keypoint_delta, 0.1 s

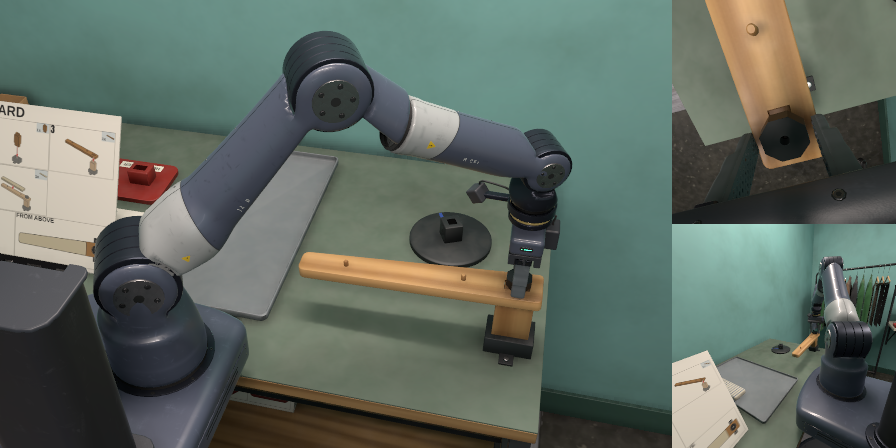R 268 851 878, 0 100 0, 24 0 97, 51. Base. Camera 1008, -1 64 77, 100 2 0

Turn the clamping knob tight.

R501500500501499500499499501 B500500500
